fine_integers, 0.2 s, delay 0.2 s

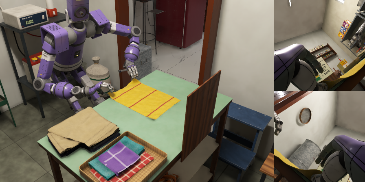R 503 -99 831, 77 47 -43, 30 33 89, 26, tips 15 26 124, 21 67 125, 4 68 125, -12 68 122. L 497 125 833, 77 -46 -43, -30 33 -89, 25, tips 15 -27 124, 21 -67 125, 4 -67 125, -12 -68 121. Base. Camera 1602 -1059 1766, -57 62 -54, 75 66 -2
50290,-9893,83083,9803,20340,11927,2623,1515,2607,12446,2078,6699,12521,422,6761,12537,-1226,6821,12178,49729,12458,83305,-9831,20307,-11891,2545,1509,-2678,12432,2101,-6703,12540,406,-6743,12542,-1214,-6757,12125,0,0,0

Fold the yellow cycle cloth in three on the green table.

50621,-9858,83076,10445,20971,11709,2627,1529,2584,12462,2078,6655,12544,419,6779,12513,-1223,6828,12175,50430,12430,83097,-10435,20904,-11666,2561,1523,-2646,12436,2105,-6718,12544,408,-6758,12547,-1211,-6762,12122,0,0,0
